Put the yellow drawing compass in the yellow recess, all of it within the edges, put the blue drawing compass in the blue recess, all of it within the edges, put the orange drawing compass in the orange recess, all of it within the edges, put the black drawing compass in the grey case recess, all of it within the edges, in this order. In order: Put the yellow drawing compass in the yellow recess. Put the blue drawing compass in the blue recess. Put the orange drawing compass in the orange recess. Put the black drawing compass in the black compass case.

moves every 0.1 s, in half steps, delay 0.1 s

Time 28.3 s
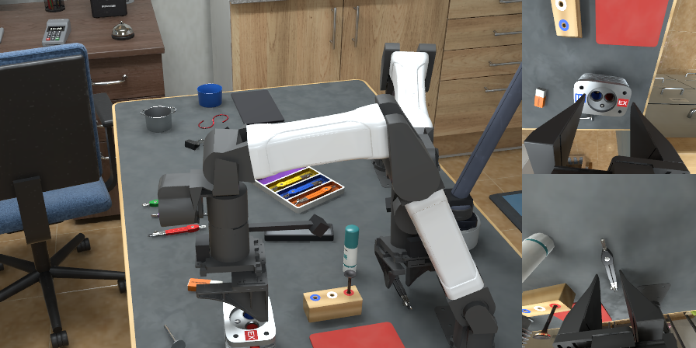C530 R560698500507597478599497516034 L500673457499600500508500400075

hold
hold
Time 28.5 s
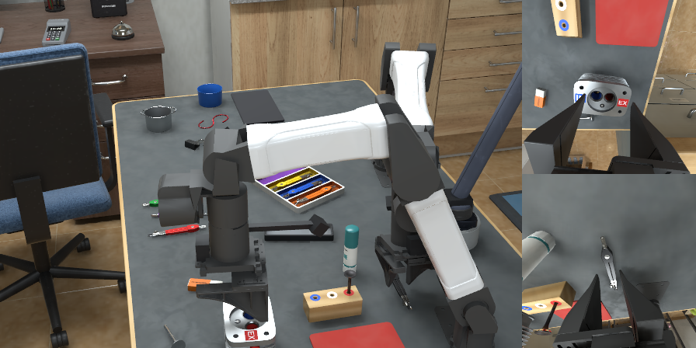C530 R560697500507597478599497516034 L500673457499600500508500400075

R505500505
R506502508
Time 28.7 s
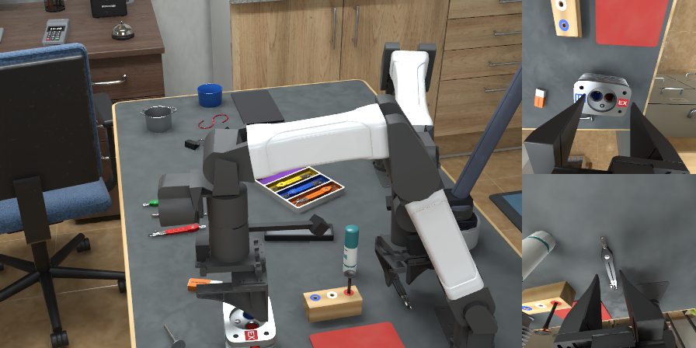C530 R560697500507597478599497516034 L500673457499600500508500400075

R506506508499502496500
R503508503
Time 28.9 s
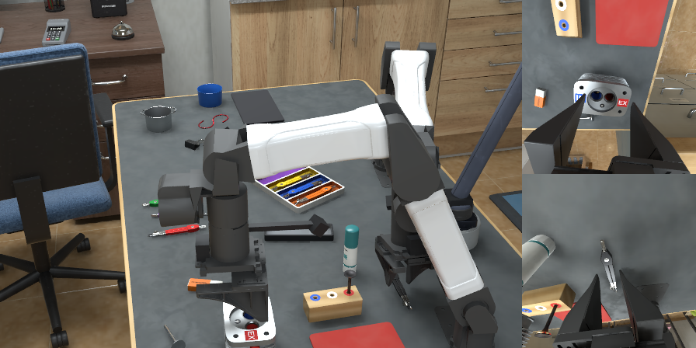C530 R560697501507597478599496516034 L500673457499600500508500400075

R504510499
R503508497
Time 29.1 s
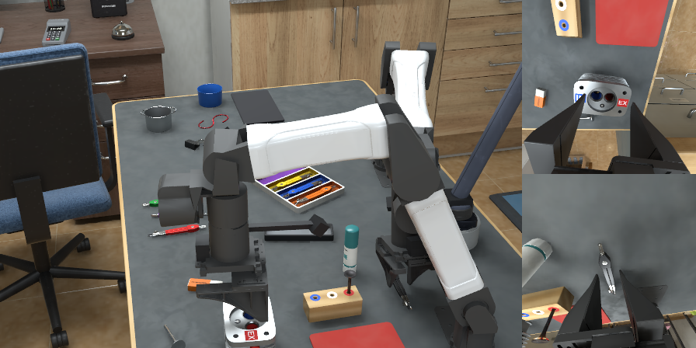C530 R561698501508597478599495516034 L500673457499600500508500400075

R501508498
R502508499
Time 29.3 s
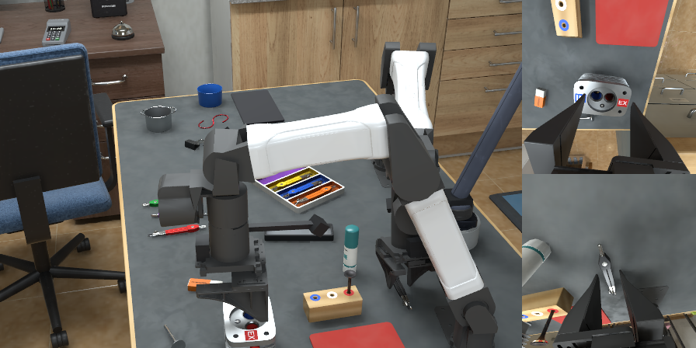C530 R561699501508597478599495516034 L500673457499600500508500400075

hold
R501504498500500500466
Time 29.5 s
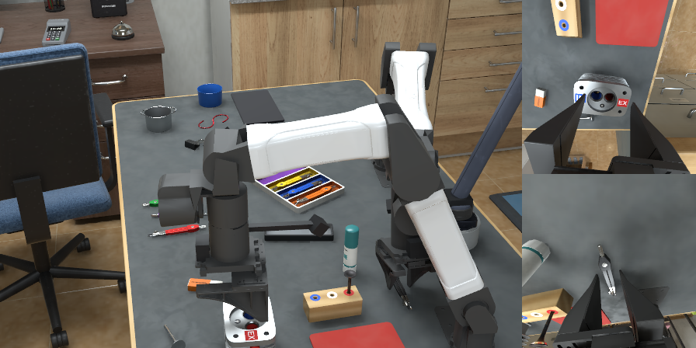C530 R561700501508597478599495516034 L500673457499600500508500400075

hold
hold
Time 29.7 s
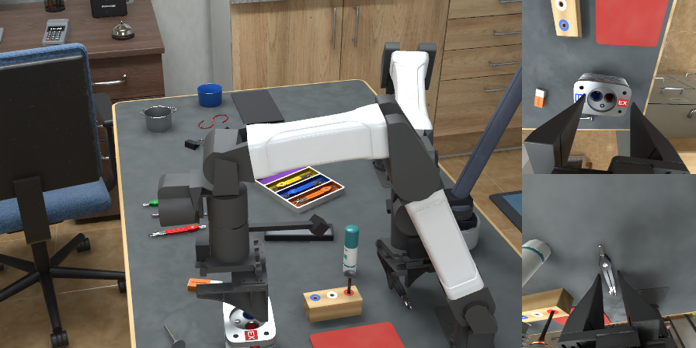C530 R561700501508597478599496516028 L500673457499600500508500400075

hold
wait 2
R502492499
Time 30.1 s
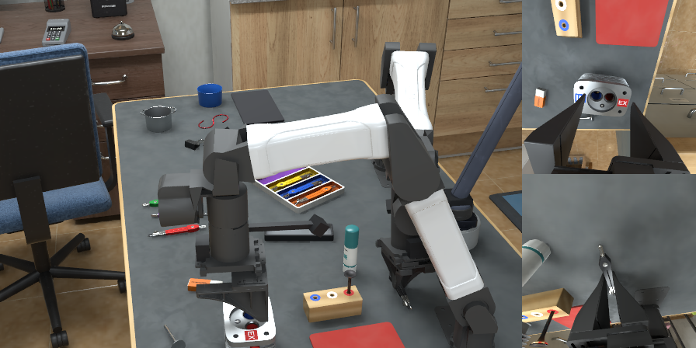C530 R561700501508597478599496516012 L500673457499600500508500400075

R502482499
R502470501501502498500
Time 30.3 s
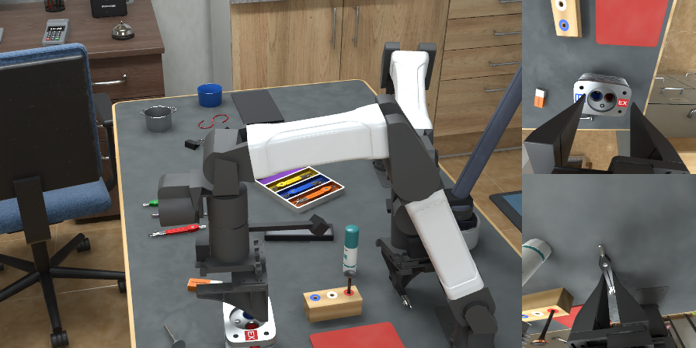C530 R561699501508597478599496516012 L500673457499600500508500400075

R502462507501504498500
R506468524501514498500
